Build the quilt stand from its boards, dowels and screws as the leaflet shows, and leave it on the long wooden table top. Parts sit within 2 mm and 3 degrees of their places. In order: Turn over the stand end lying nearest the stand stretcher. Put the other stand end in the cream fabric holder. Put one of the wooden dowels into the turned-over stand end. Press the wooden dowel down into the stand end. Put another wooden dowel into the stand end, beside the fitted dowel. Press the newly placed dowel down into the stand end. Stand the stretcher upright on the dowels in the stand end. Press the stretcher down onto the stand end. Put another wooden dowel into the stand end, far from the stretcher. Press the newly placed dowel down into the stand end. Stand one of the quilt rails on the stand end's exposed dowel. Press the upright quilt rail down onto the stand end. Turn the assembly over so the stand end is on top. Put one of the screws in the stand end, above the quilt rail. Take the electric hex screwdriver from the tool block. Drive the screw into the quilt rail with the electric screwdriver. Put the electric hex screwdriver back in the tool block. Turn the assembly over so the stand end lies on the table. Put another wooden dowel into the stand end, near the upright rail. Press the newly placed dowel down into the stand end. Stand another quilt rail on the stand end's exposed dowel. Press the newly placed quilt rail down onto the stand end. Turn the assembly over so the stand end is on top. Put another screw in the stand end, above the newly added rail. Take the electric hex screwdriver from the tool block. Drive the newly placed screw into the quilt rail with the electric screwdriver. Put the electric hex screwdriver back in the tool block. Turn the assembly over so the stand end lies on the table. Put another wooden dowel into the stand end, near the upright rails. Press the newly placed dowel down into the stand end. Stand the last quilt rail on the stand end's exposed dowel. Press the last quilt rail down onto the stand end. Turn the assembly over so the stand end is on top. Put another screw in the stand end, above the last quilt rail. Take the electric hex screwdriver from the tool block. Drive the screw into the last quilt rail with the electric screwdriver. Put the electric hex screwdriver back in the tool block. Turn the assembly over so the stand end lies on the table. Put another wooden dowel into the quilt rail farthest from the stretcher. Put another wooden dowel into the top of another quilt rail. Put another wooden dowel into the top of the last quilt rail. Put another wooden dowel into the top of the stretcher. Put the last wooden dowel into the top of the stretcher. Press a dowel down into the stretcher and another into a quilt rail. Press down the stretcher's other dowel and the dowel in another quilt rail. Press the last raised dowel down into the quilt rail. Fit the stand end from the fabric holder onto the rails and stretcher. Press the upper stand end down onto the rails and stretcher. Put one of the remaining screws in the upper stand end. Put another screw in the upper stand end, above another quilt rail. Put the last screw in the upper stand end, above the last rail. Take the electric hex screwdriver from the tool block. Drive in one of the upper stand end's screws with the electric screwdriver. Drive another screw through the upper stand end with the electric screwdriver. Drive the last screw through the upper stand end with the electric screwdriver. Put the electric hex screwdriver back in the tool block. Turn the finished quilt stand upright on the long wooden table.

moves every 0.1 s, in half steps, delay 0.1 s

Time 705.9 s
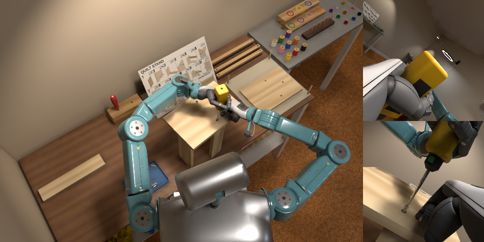C559 R544802439455587517445457572000t521544580i517548625m506543574e645790388 L544761423548493412412501452000t520462619i521451623m505463619e456761398

L502530504
Ri500498499 L502530502t500478491m500502498
L502532504
Ri500497499
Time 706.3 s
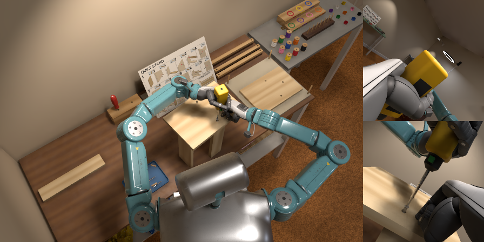C559 R544802439455587517445457572000t521544580i517547624m506543574e645790388 L544762422550495413413501450000t520462619i521451623m505463618e455760397

L501532506
L501532506
Ri500498499
hold
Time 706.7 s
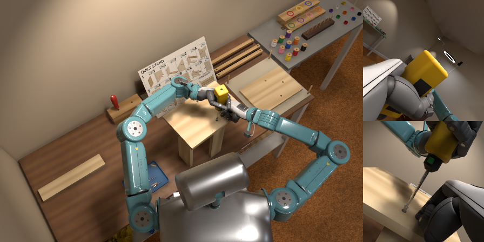C559 R544802439455587517445457572000t521544580i517548624m506543574e645791388 L544762422550496414414501450000t520462619i521451623m505464618e455760397

Ri500498499 L501532506
hold
hold
L501530506
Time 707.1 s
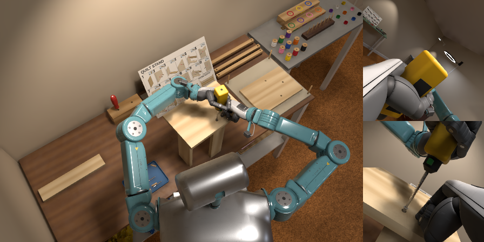C559 R544802439455587517445457572000t521544580i517547624m506543574e645791388 L544763423550496414414501449000t520462619i521451623m505464618e455760397

L501532506
hold
L502532504
hold
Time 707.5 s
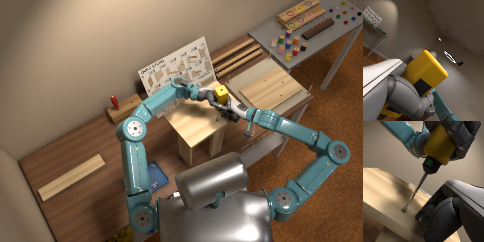C559 R544802439455588517445458572000t521544580i517546624m506543574e645790388 L544763423551496414414501449000t520462619i521451623m505464618e455760397

L499532506
L499532506
L501532506
L501532506
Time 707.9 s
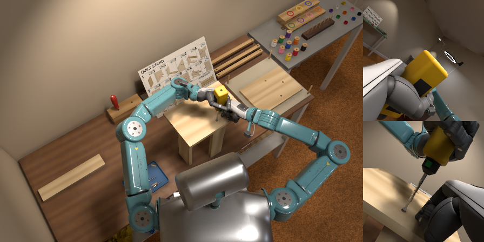C559 R544802439455588517445458572000t521544580i518546624m506543574e645790388 L544764423551496414414501449000t520462619i521451623m505464618e454761397

Ri500500499 L502532504
Ri500501500 L502532504
L501532506
Ri499502500 L501532506
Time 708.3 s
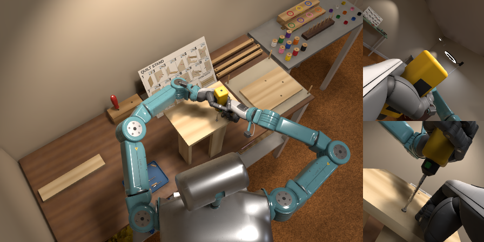C559 R544802439455588517445458572000t521544580i518546624m506543574e645790388 L544764423551496414414501449000t520462619i521451623m505464618e454761397

Ri499503500
hold
Ri499504501
hold
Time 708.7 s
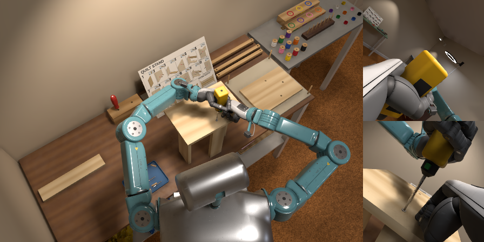C559 R544802439455588517445458572000t521544580i518546624m506543574e645790388 L544765423551496414414501449000t520462619i521451623m505464618e454761397

Ri499505501
Ri499506501
Ri499506501
Ri499507501
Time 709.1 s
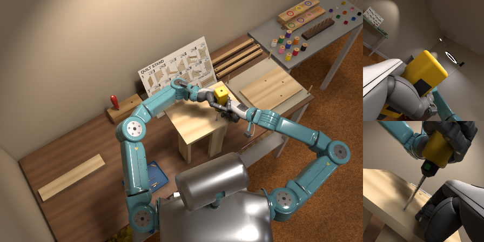C559 R544802438455588517445458572000t521544580i517547624m506543574e645790388 L544765423551496414414501448000t520462619i521450623m505464618e454761397

Ri498507501
Ri498508502
Ri498509502
Ri498509502
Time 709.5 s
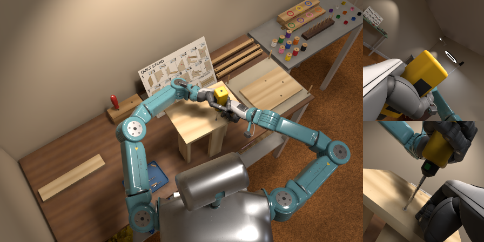C559 R544802438455588517445458572000t521544580i517548625m506543574e645790388 L544765423551496414414501449000t520462619i521451623m505464618e454761397

Ri498509502
hold
Ri498509501
hold
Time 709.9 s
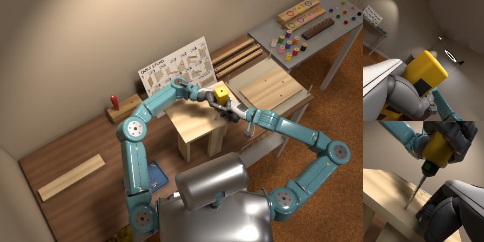C559 R544802438455588517445458572000t521544580i517550625m506543574e645790388 L544765423550497414414500450000t520462619i521451623m505464618e455761397

hold
Ri498509501
hold
hold
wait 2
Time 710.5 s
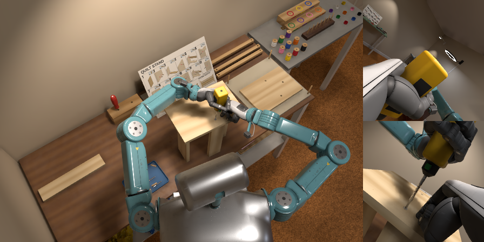C559 R544802438455588517445458572000t521544580i517551625m506543574e645791388 L544765423550497413413500450000t520462619i521451623m505464618e455761398

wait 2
L506528503
L504530504488506495500
L506532504
L506534503488506495500
L506534503
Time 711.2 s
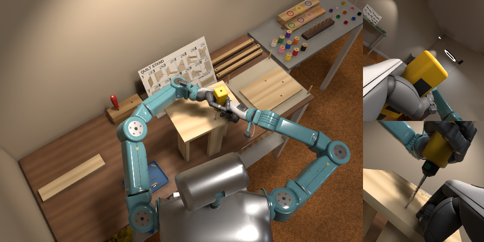C559 R544802438455588517445458572000t521544580i517551625m506543574e645791388 L544765423549497413413501451000t520462619i521451623m505464618e455761398

Ri499507501
Ri499507501
hold
Ri499506501
hold
Ri499506501
Ri499506501
Ri499506501
Ri499506501
hold
Ri499505501
hold
L506530504486504495500
L506522504486500495500
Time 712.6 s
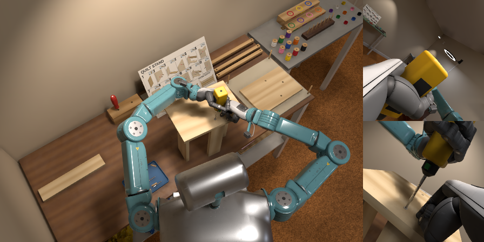C559 R544802438455588517445458572000t521544580i517551625m506543574e645791388 L543765423549497413413501451000t520462619i521451623m505464618e455761398

L506514504486496495500
L504510502489494493500
L504504502491494493500
L506502503
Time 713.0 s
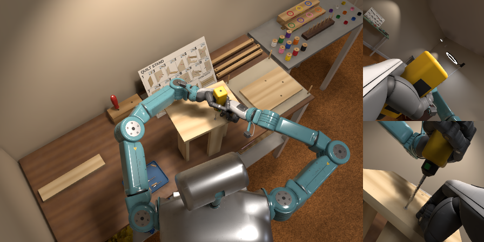C559 R544802438455587517445458572000t521544580i517551625m506543574e645791388 L544765423553495416416500446000t518462618i521451623m505464618e452760397

L506496503492500495500
Ri499505501 L506486503
L504478500
L504484500
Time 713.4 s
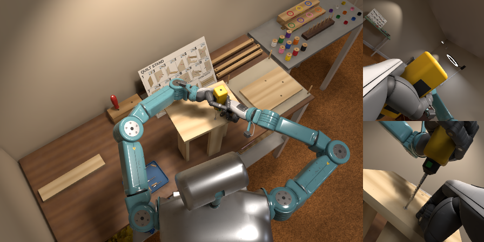C559 R544802439455587517445458572000t521544580i517551625m506543574e645791388 L544762423554492416416499446000t518462618i521451623m505464618e452760396

L504496502
Ri499504500 L501502506498500498500
Ri499504500 L499502506
Ri499504500
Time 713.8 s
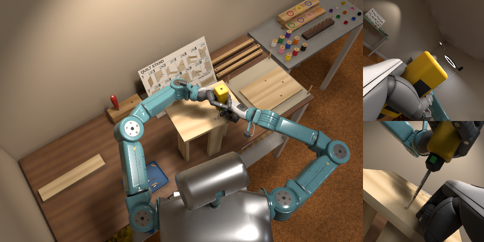C559 R544802439454587517445458572000t521544580i517551625m506543574e645791388 L545761423553490416416500446000t518462618i521451623m505464618e452760397

Ri499504500
Ri499504500 L499502506
Ri499504500 L497504508
L497504506502500500500
hold
Ri499503500
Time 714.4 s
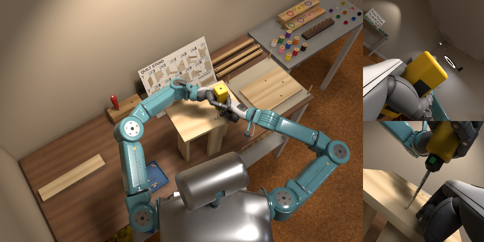C559 R544802439454587517445458572000t521544580i517551625m506543574e645791388 L544761423553491416416501446000t518462618i521451623m505464618e452760397

L499502506
hold
R500528504 Lt503479491
R500520502496500498500
R500514502e500498500
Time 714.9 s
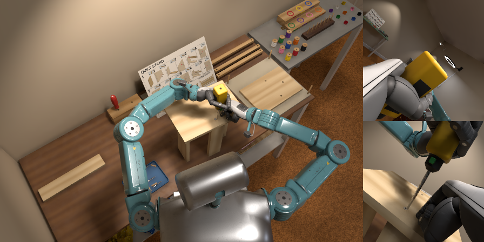C559 R544802439455588517445458572000t521544580i517551625m506543574e645790388 L544761424553491416416501446000t518462618i521451623m505464618e452760397

R500506500498502500500e502494498
R500500500500502500500
R498496500
R498490500
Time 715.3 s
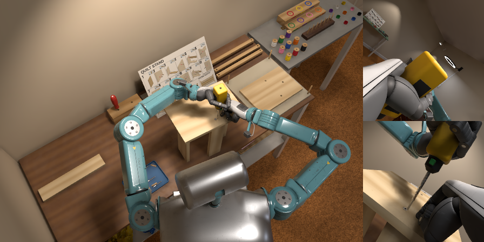C559 R544802439455587517445458572000t521544580i517550625m506543574e645789388 L544761424553490416416501446000t518461618i521451623m505464618e452760397

R500486500i499502500
R500488500i500499500
R500494500i500499500
hold
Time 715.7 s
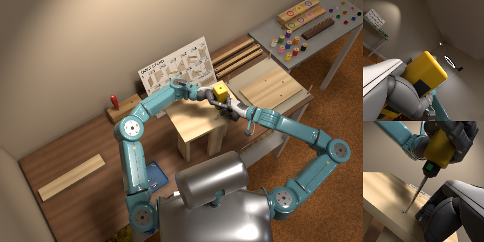C559 R544799439455588517445458572000t521544580i517548625m506543574e645788388 L544761424553490416416501446000t518461618i521451623m505464618e452760397

Lt504479491
Ri500499500
R500498500 L500498500
R502482500 L500484502498500500500
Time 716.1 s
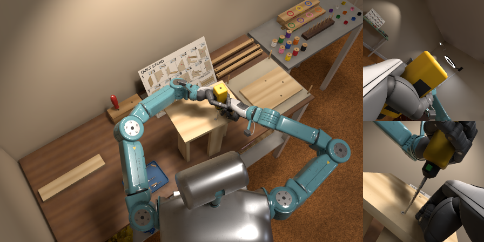C559 R544799439455588517445458572000t521544580i517548624m506543574e645788388 L544761424553490416416501446000t519462618i521451623m505464618e452760397

R508466499 L502472500498502500500
R530464499496500500500 L500468498
R558474501492504501500 L502474496504498502500
R588486504488506501500 L502484498
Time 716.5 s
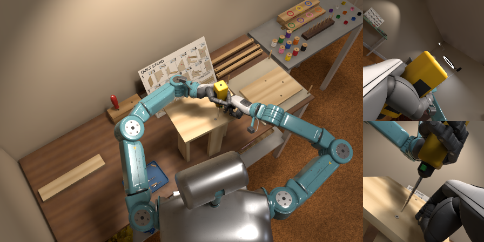C559 R550792439455588515446460574000t521544580i517547624m506543574e647786385 L544756424553490416416500446000t519462618i521451623m505464618e453758396

R602494503486508501500
R594498504486508501500
R578500503488506501500
R554500503492504499500
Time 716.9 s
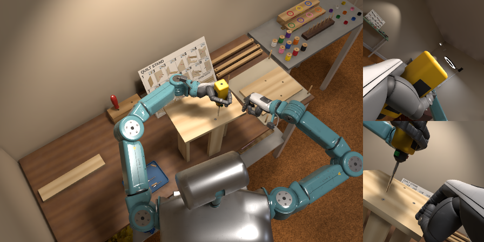C559 R569792439454588509450466580000t521544580i517547624m506543574e655786373 L544755424554491416416500446000t519462618i521451623m505464618e453757396

R536500501496504500500
R516500501498502500500
hold
hold
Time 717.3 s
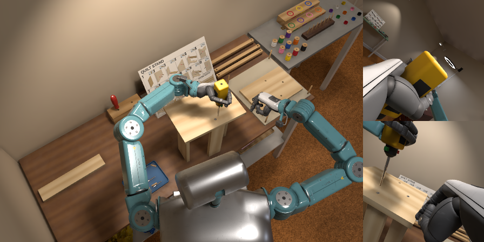C559 R574792439454589508452468581000t521544580i517547624m506543574e656786371 L544755424554491416416500446000t519462618i521451623m505464618e453757396

R500500500
hold
L500498498
L501496494
hold
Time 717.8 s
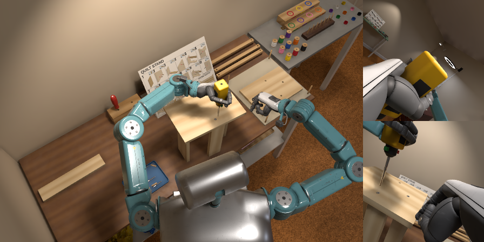C559 R574792439455589508452468581000t521544580i517547624m506543574e656786371 L544755424554491416416500446000t519462618i521451623m505464618e453757395

hold
hold
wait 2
Le494514505
L498498500
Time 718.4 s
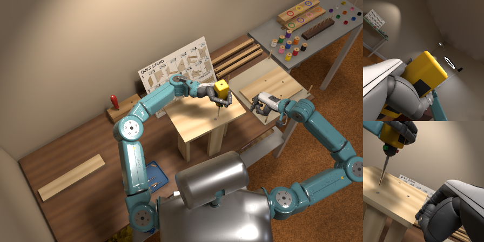C559 R574792439455589508452468581000t521544580i517547624m506543574e656786371 L545755423554491416416500446000t519462618i521451623m505464618e452758396

L482492498506498503500
L466482495511498507500
R500500498 L450468494508496505500
L440458497498494498500
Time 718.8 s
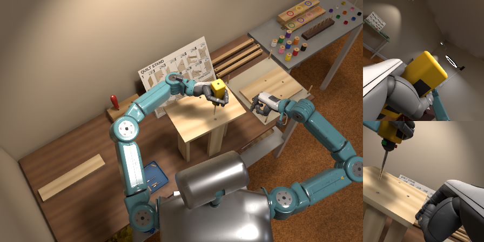C559 R574792439455589508452468581000t521544580i517547624m506543574e656786370 L538752423555495417417501445000t519462618i521451623m505464618e447756393

L441446513483488489500
L449434530469480481500
L453430538462478477500
L450428540458478474500
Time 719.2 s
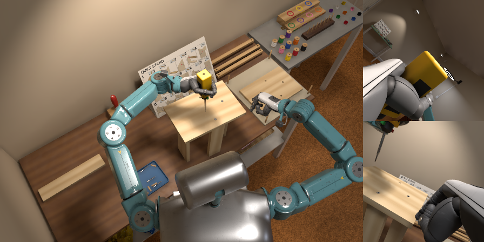C559 R574792439455589508452468581000t521544580i517547624m506543574e656786370 L527738428563473427424498435000t519462618i521451623m505464618e436755389

L442434541456478472500
L436440543454480472500
L434446541454482474500
L432452538454484474500
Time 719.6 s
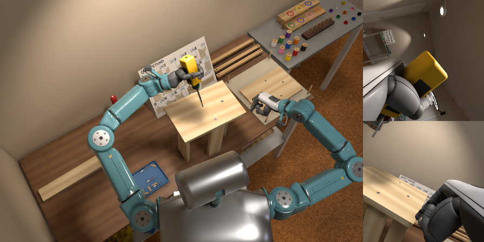C559 R574792439455589508452468581000t521544580i517547624m506543574e656786370 L514724438564440451433489426000t519461618i521451623m505464618e427757384

L431458536454488474500
L427466538452490474500
L423472534452490474500
L421482531450492472500t505479491i498524487m500502499
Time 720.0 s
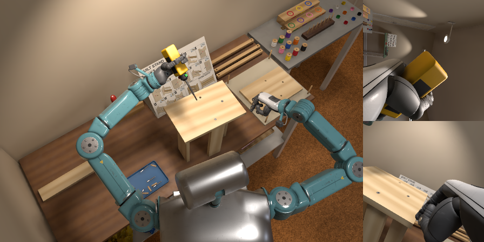C559 R574792439455589508452468581000t521544580i517547624m506543574e656786370 L498716447552417481436476427000t519461618i521451623m505464618e418760378

L424488526450496472500
L424496524450498472500
L428498516452500474500
L431506512452502474500
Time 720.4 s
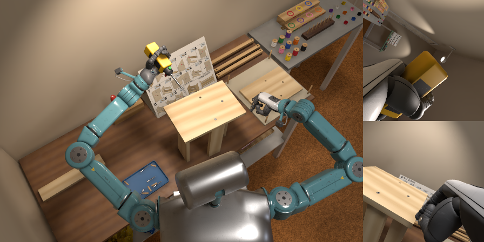C559 R574792439455589508452468581000t521544580i517547624m506543574e656786370 L482715454534407515431465437000t520462618i521451623m505464618e410763370

L435512506452504472500
L438518503452504472500
L442524495452506474500
L447530489450508474500e472504447
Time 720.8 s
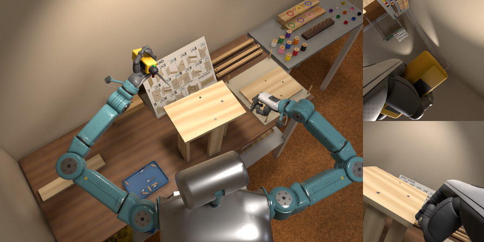C559 R574792439455589508452468581000t521544580i517547624m506543574e656786370 L468719455517413546422460453000t520462618i521451623m505464618e403766361

L453534482450510474500
L460536476452512474500
Re500498500 L468540471452514474500e475544462
Re500496500 L473542466452514474500e477556468
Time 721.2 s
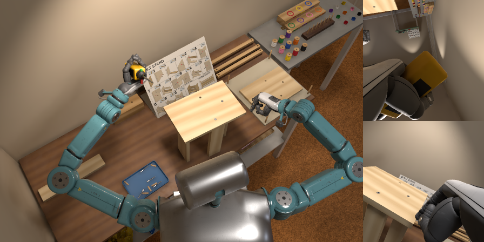C559 R574792439455589508451468581000t521544580i517547624m506543574e656786370 L458728452507432573411463474000t520462618i521451623m505464618e398771351

L480544456452516474500e479548462
L486544449454518476500
L495544437454520476500
L502548434454522478500
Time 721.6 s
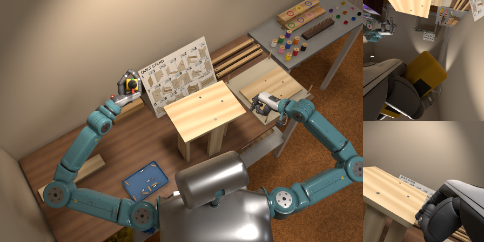C559 R574792439455589508452468581000t521544580i517547624m506543574e657785370 L455740440508462592403477499000t520462618i521451623m505464618e394779341

L506546426454522478500
L509546420454522480500
L515540421457522482500
L512532433465518487500t502479492m500501500
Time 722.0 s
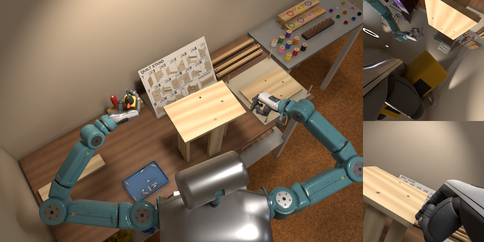C559 R574792439455589508452468581000t521544580i517547624m506543574e657785370 L457750426518488598402492517000t520462618i521451623m505464618e392783328

L512522453475514490500
L510514473485510493500
L505508484490506497500
hold
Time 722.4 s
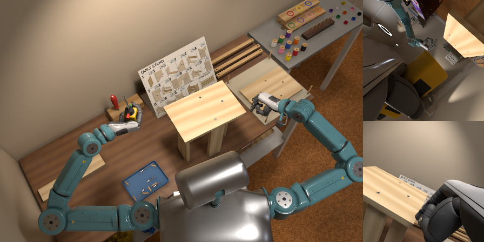C559 R574792439455589508452468581000t521544580i517547624m506543574e657785370 L460754418525499597403500525000t520462619i521451623m505464618e392784324

L498498500
hold
hold
hold
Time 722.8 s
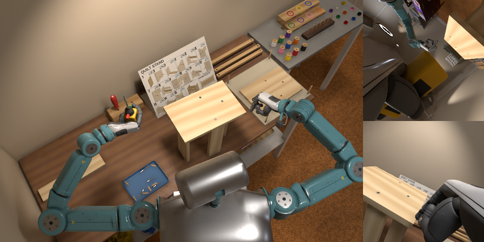C559 R574792439455589508452468581000t521544580i517547624m506543574e657785370 L459754418525500597403500525000t520462619i521451623m505464618e392784324

hold
L500500500498500500500 B500500492
B499500477
B498501459
B497502446
